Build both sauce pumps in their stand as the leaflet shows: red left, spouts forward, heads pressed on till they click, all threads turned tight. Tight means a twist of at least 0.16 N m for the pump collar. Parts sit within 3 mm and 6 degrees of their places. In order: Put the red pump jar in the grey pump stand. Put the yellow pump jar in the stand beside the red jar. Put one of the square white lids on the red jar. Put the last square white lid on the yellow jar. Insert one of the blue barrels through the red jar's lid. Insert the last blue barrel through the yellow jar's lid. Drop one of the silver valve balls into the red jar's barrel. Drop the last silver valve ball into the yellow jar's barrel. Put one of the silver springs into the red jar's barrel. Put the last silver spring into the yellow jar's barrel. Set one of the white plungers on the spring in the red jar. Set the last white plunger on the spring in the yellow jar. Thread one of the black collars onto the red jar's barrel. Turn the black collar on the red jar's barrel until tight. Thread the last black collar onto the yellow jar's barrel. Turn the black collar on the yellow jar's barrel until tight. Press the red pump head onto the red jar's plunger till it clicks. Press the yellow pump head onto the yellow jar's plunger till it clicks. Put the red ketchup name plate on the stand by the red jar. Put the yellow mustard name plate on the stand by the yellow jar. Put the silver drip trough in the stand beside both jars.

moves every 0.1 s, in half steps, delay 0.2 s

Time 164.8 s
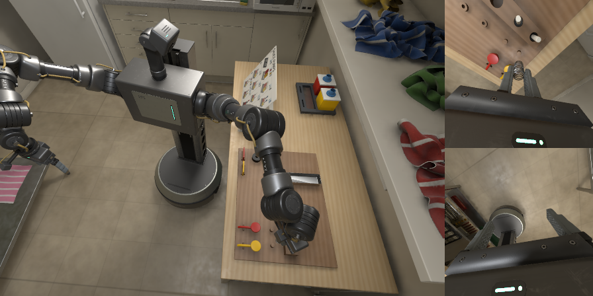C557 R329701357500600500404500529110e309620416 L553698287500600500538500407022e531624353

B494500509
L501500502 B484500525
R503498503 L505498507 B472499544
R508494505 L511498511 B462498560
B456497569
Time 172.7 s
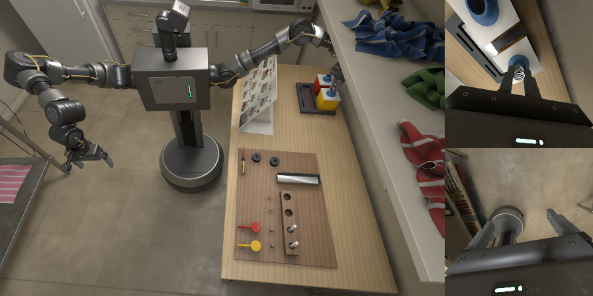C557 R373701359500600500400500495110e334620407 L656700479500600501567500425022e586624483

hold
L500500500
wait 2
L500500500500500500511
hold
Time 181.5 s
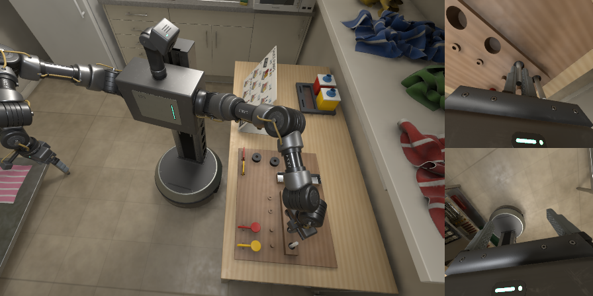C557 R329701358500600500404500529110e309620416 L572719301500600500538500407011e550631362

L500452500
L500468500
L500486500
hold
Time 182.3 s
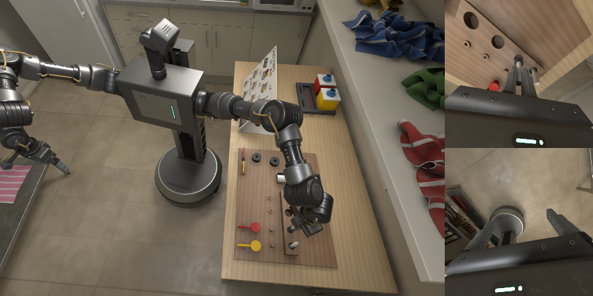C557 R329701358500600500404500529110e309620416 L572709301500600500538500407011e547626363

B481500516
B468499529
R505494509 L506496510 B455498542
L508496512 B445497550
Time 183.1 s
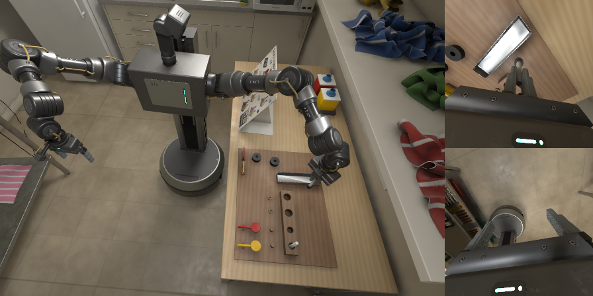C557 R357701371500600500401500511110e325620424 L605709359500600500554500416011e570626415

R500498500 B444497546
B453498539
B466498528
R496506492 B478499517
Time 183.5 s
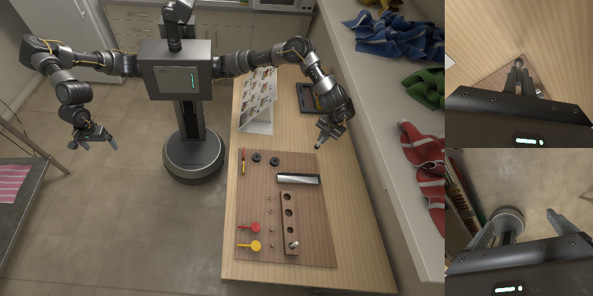C557 R375700384500600500400500496110e337620431 L623708408500600499566499425011e580626458

R494506494 L496502490
R496504496
hold
hold
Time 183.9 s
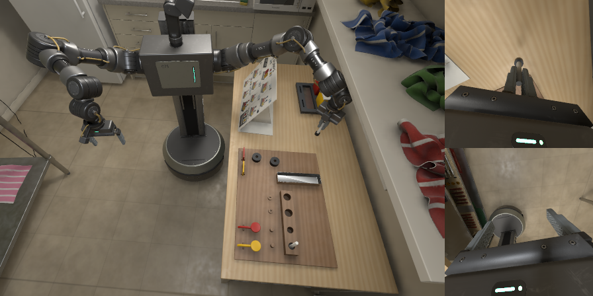C557 R378701387500600500400500494110e339620434 L626708418500600499568499427011e581626467

hold
hold
hold
hold
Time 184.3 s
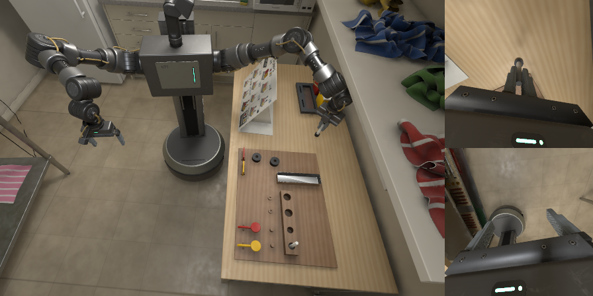C557 R378701387500600500400500494110e339620434 L626709417500600500568500427011e581626467

L500496500
L502488504
L516474518
L533462533
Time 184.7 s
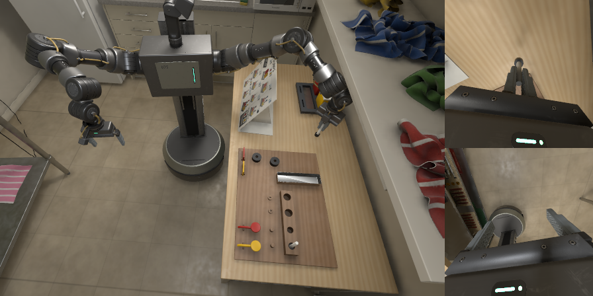C557 R378701386500600500400500494110e339620434 L626708417500600500568500427011e581626467

L555458555
L572460570
L580464582
L578466586502502500500
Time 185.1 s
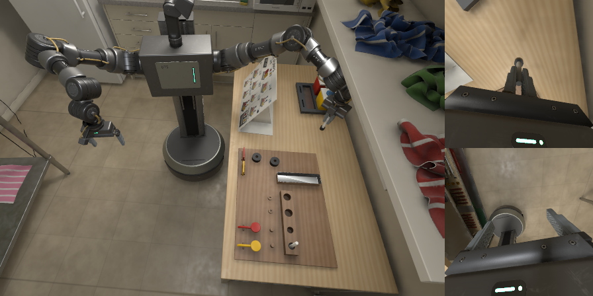C557 R378701386500600500400500493110e339620434 L633701424500600500568500427011e581624468

L570466592
L564464595
L556462599
L552462603
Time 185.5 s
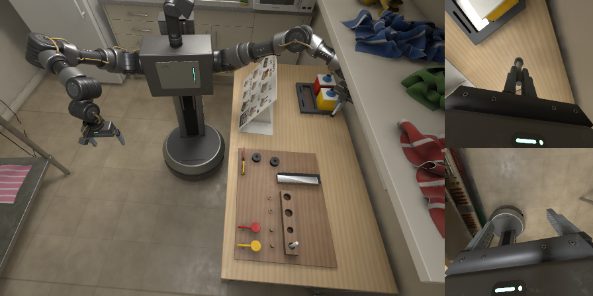C557 R378701386500600500400500493110e339620434 L649694443500600500567500426011e584626473

L544464605
L536466607
L525470611
L513476616500502500500
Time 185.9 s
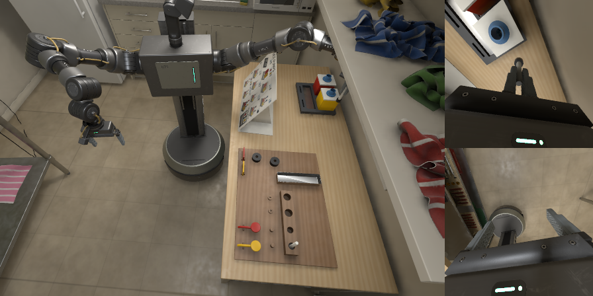C557 R378701386500600500400500494110e339620434 L657687461500600500567500426011e586626478

L503484620
L495488620
L493490620
L493492616
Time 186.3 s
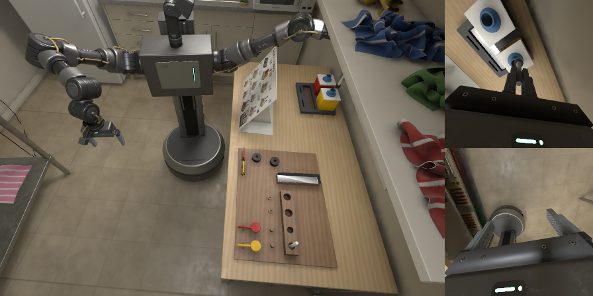C557 R378701386500600500400500494110e339620434 L659683486500600499566500425011e587622494

L492496602
L494502582
L497512552
L499520522
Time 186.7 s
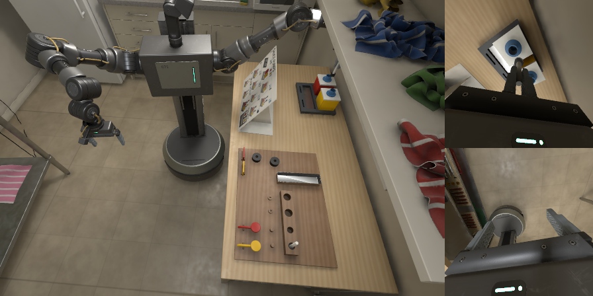C557 R378701386500600500400500494110e339620434 L658682506500600499566500425011e586619505

L498520504500502500500
L500514500
hold
L500504500
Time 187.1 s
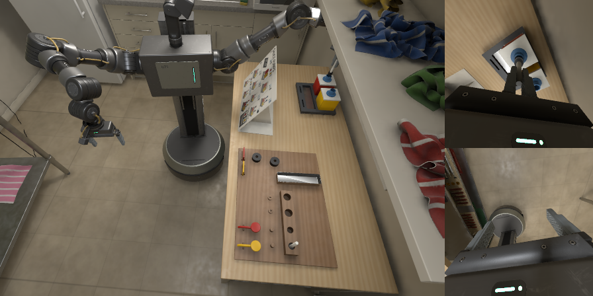C557 R378701386500600500400500494110e339620434 L658686509500600499566500425011e586619508

hold
hold
hold
hold
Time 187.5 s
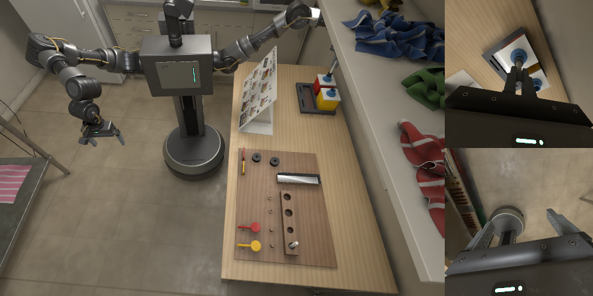C557 R378701386500600500400500493110e339620434 L658686509500600499566500425011e586620509

hold
L498502500500498500500
L498506500
L500510500
L500512500
L500512500
L500512500
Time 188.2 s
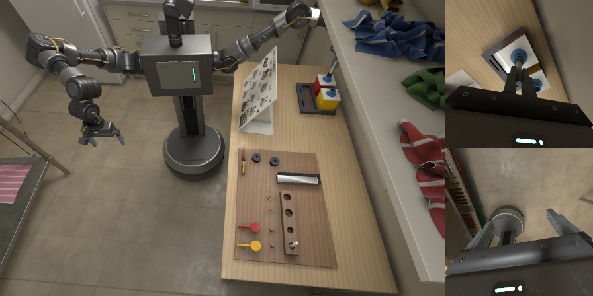C557 R378701386500600500400500494110e339620434 L658688509500600499567500425011e587620509

L500512500
L500512500
L500512500
L500512500
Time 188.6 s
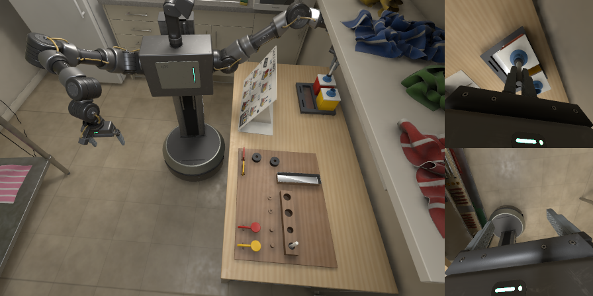C557 R378701386500600500400500494110e339620434 L658690509500600499566500425011e587621510

L498512500
L498512500
L500510502
L500510502
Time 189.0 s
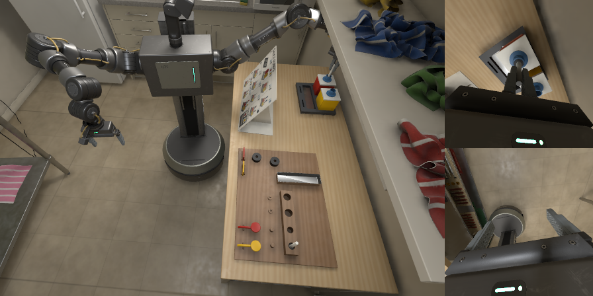C557 R378701386500600500400500494110e339620434 L658692509500600499566500425011e587621511

L500512500
L498514500
L498512500
L500510500
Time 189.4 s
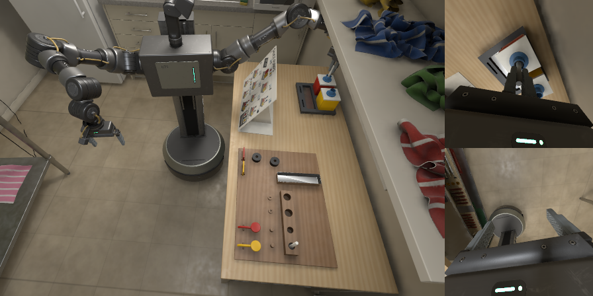C557 R378701386500600500400500493110e339620434 L658695509500600499566500425011e588622512

L500510500
L500510500
L500508500
hold
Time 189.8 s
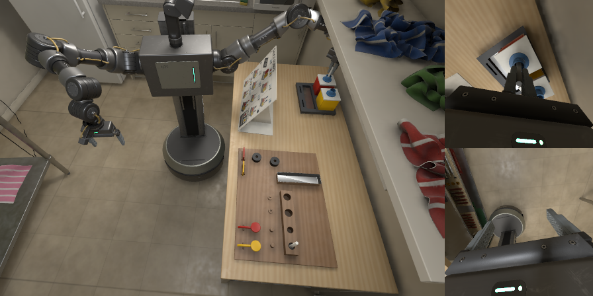C557 R378701386500600500400500494110e339620434 L658697509500600499567500425011e588623513

L500500500
hold
hold
hold
hold
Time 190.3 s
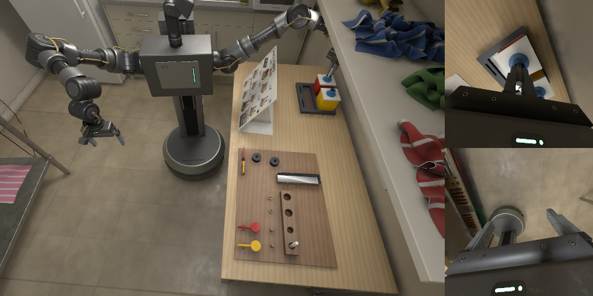C557 R378701386500600500400500494110e339620434 L658698509500600499566500425011e588623513

hold
L500500500500500500511
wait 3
L498496500
L498482500
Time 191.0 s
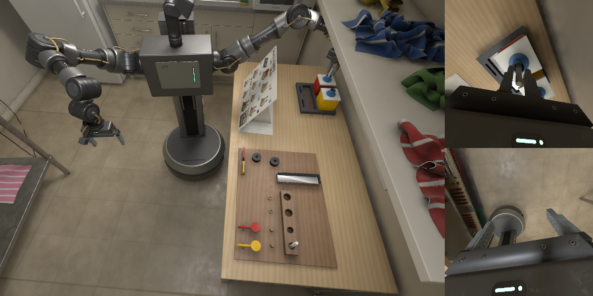C557 R378701386500600500400500494110e339620434 L658698509500600499566500425022e588623513

L500464500
L500444500
L500434500
L500442500
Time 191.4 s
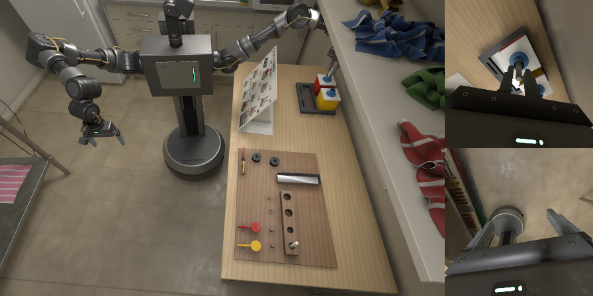C557 R378701386500600500400500494110e339620434 L658694509500600499566500425022e588622512

L498460500
L500482500
hold
hold
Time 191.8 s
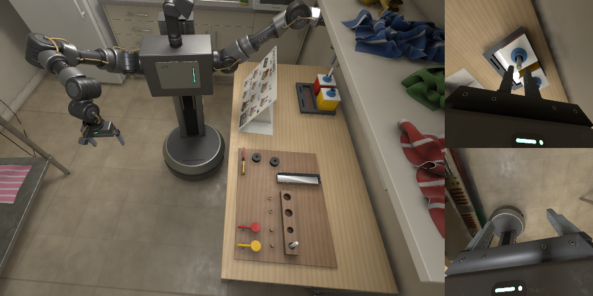C557 R378701386500600500400500493110e339620434 L658684509500600499566500425022e586619508

hold
hold
B500500495
B500500481
R498500500 L498498498 B500500462
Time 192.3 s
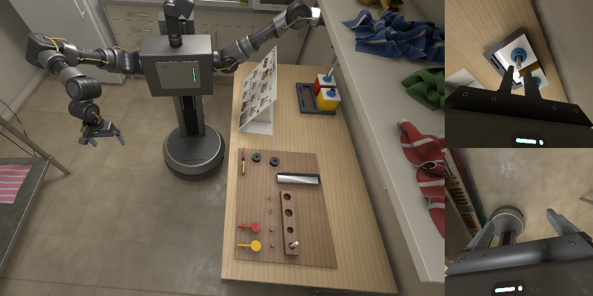C557 R378701386500600500400500494110e339620434 L658683509500600499566500425022e586619507

B500500449
R494502500 L496496494 B500500449
L498498498 B500500460
B500500479
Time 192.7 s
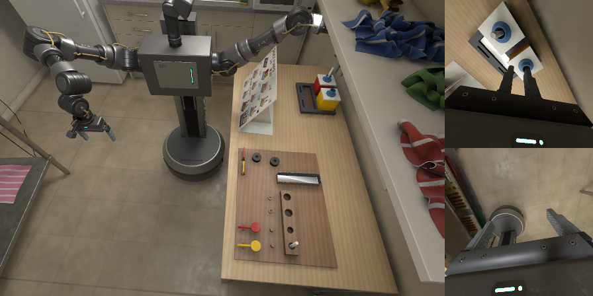C557 R364701394500600500400500505110e331620444 L656683485500600499558500418022e584619494

L505502505 B504500494
R506498499 L505502507 B514500501
B527500503
B539500507
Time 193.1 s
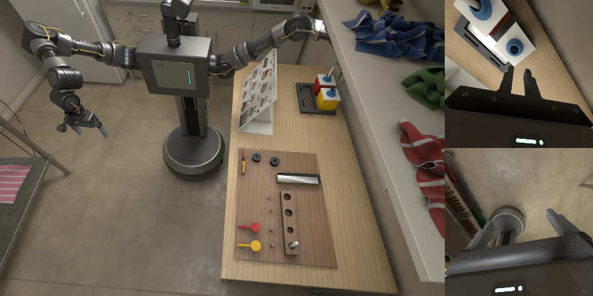C557 R356700399500600500401500511110e325620451 L653683470499600499552499415022e581619480

L496500489 B549501509
B557501508
B563501507
B566502505
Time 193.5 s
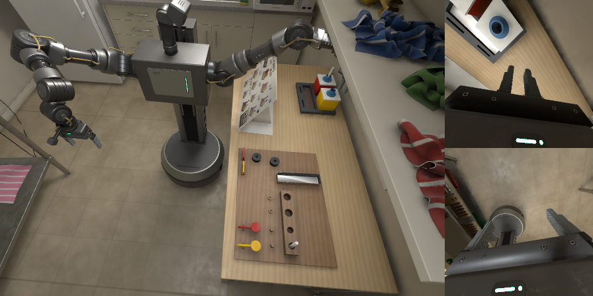C557 R354701378500600500401500511110e323620432 L651683451500600499553500415022e579619461

B569502505
B567502503
B562501500
B554501500
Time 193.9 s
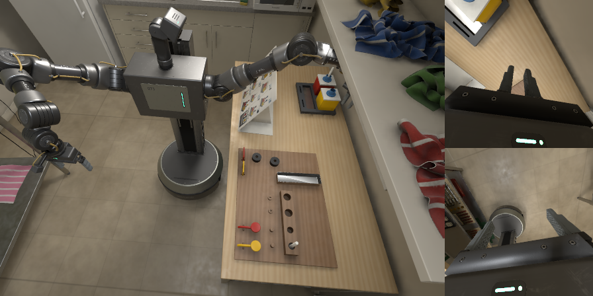C557 R352701353500600500401500510110e321620410 L648683428500600499553500415022e577619442

B546501499
B536501500
B524501499
B510501497
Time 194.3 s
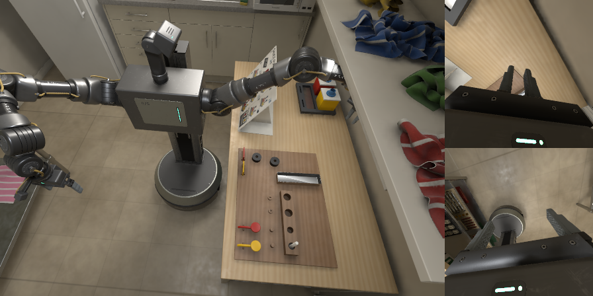C557 R350701331500600500400500510110e319620387 L646683407500600500553500416022e575619419

B502501488
B499501472
R497498505 L498498500 B500501455
L496498491 B500501445
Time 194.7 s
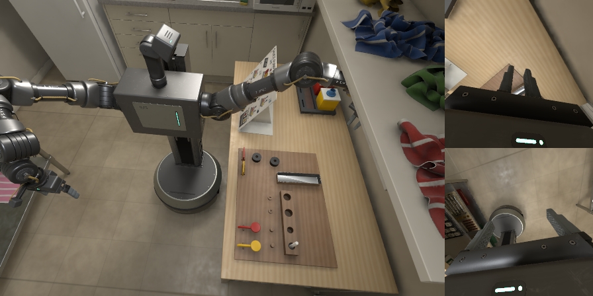C557 R348701329500600500401500512110e318620381 L646684400500600499552500415022e574619412

B500501447
B500501459
B500501480
L505502507
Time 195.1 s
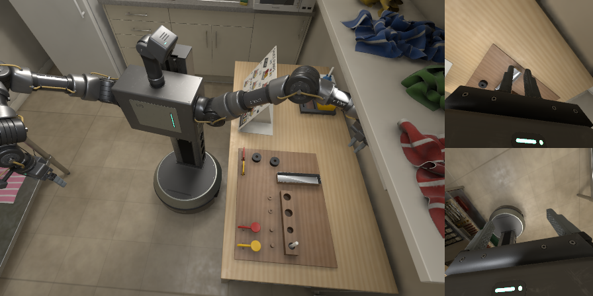C557 R331701343500600500403500526110e310620399 L635683368500600500539500408022e568619393

R506498498 L504502505
hold
hold
hold
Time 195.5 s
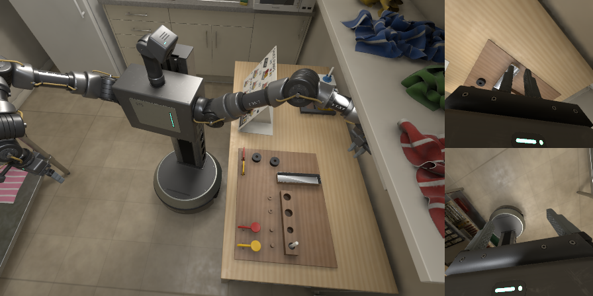C557 R330701346500600500404500528110e308620404 L635684365499600500537500407022e566619388

R498500501
hold
hold
hold
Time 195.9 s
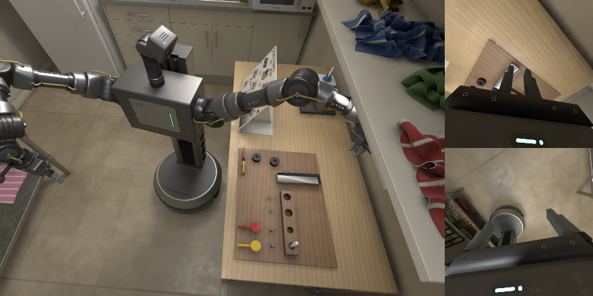C557 R330701345500600500404500528110e309620403 L634683366500600499537500407022e566619389

hold
L493490492500500500510 B500500500
L484484481
L463492454
L443508430
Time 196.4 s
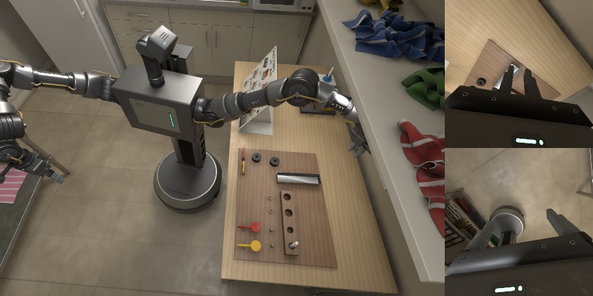C557 R330701345500600500404500528110e309620403 L634683365499600499537500407022e566619388

L430520414
L425524407
L425526407
L425526407
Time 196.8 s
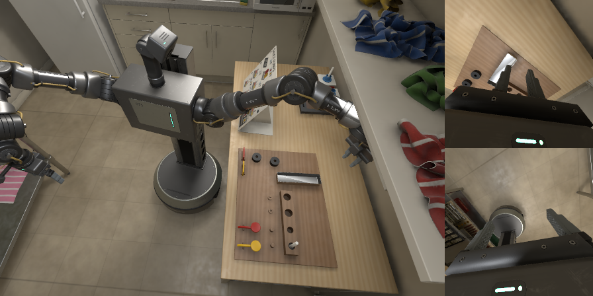C557 R330701345500600500404500528110e309620403 L625683353500600500537500407032e562615386

L425524407
L425522407
L425524407
L425524407
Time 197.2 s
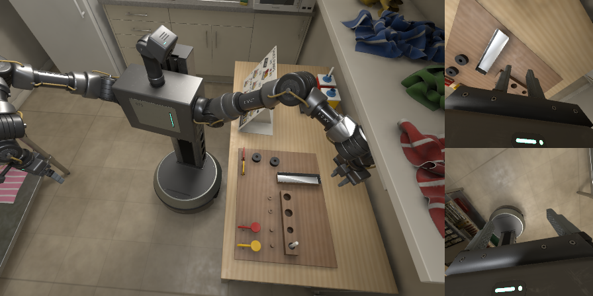C557 R330701345500600500404500528110e309620403 L608689333500600500537500407032e558614379

L425526407
L425524407500502500500
L425524407
L425524407
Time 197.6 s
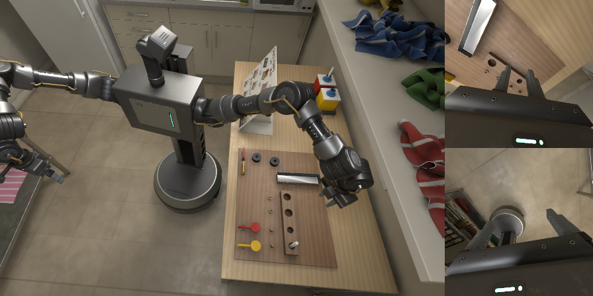C557 R330701345500600500404500528110e309620403 L594694315500600500537500407032e554617368

L425524407
L428524408
L437524420
L446524433
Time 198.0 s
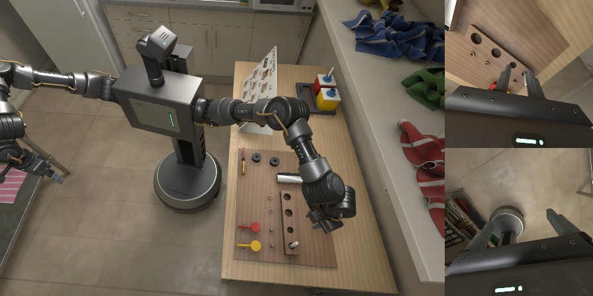C557 R330701345500600500404500528110e309620403 L581698299500600501536500407032e548620358

L467526459
L486526482
L499520496
L501514502
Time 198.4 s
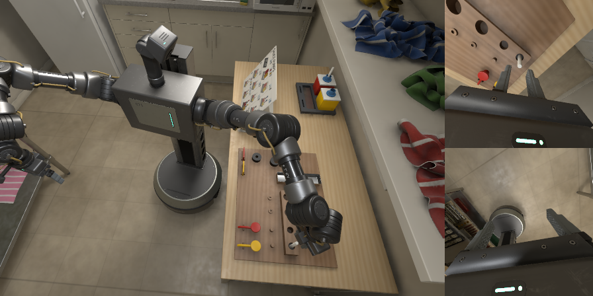C557 R329701345500600500404500528110e309620403 L570703286500600501536501407032e542625348

hold
hold
hold
hold
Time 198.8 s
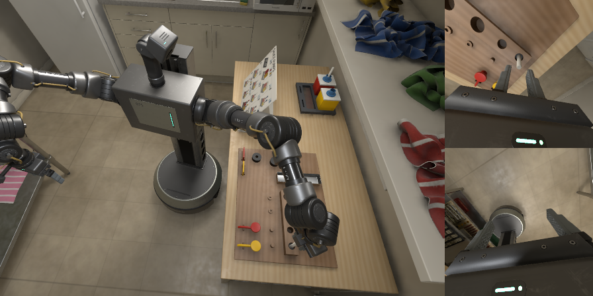C557 R330701345500600500404500528110e309620403 L570706286500600500536500407032e543626348

L500500500
L500508500
L502520499
L503538501
L503554501
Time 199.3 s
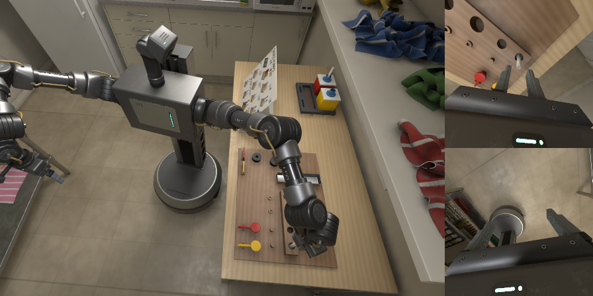C557 R330701345500600500404500528110e309620403 L570707286500600500536500407032e543627348

L500558500
L500548500
L500532500
L500516500
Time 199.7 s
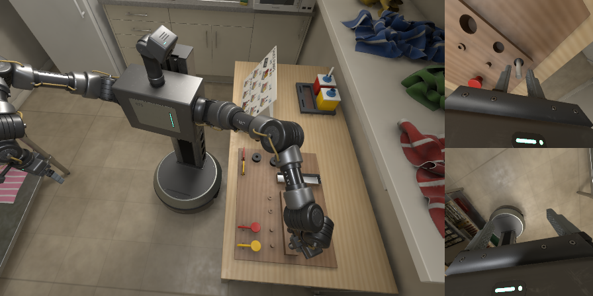C557 R330701345500600500404500528110e308620403 L571717286500600500536500407032e546631347

L500506500
hold
hold
L500500500500500500474
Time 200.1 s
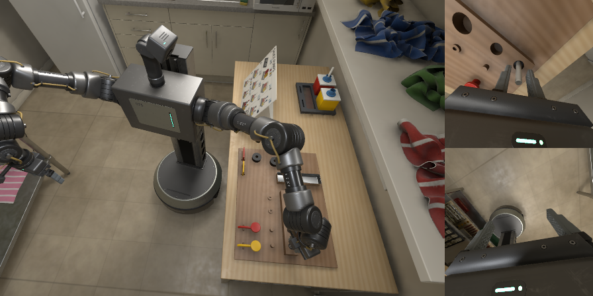C557 R330701345500600500404500528110e309620403 L571720285500600500536500407032e547633347

hold
hold
hold
hold
hold
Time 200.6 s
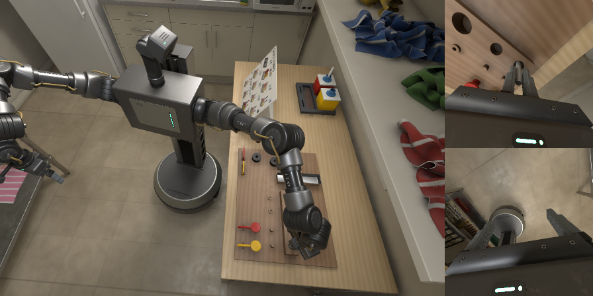C557 R330701345500600500404500528110e309620403 L571720285500600500536500407011e548633347

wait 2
L498486501
L498472501
L500452500
L501444502
L500452500
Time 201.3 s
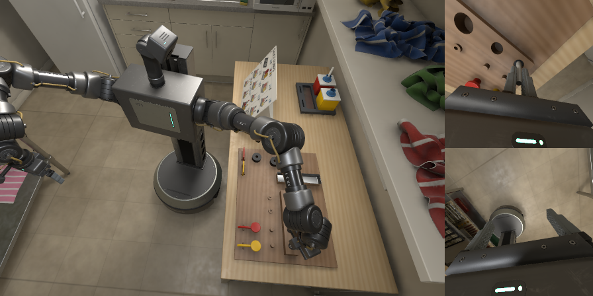C557 R330701345500600500404500528110e309620403 L571718285500600500536500407011e547632347

L498468501
L500484500
hold
hold
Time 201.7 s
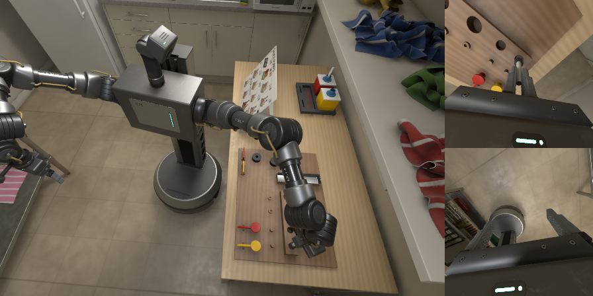C557 R330701345500600500404500528110e309620403 L570709286500600500536500407011e544628348

hold
B500500501
B500500510
B500500524
L503500501 B500500533
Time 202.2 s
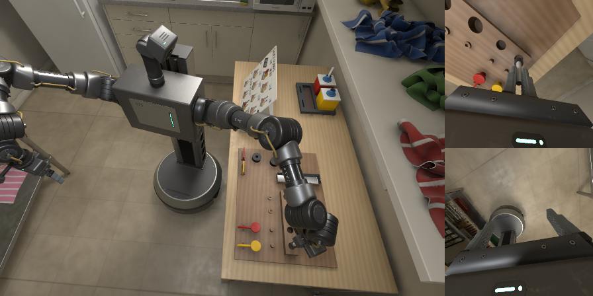C557 R330701345500600500404500528110e309620402 L571708286500600500536500407011e545628348

R506498498 L505502502 B500500527
B498500513
R496500501 L496498499 B491500506
B479500509
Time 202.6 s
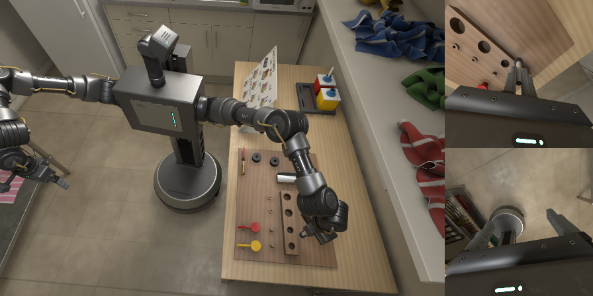C557 R338701338500600500402500521110e312620394 L583709296500600500543500410011e551627356

B467500517
B455499524
R508494506 L508500508 B446498529
B439498532
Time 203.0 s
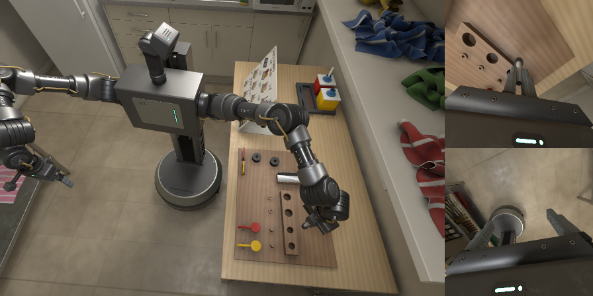C557 R342701344500600501402500518110e317620401 L588708310500600501546500411011e557627373

B434498532
B433498532
L496496503 B433498533
B436498531
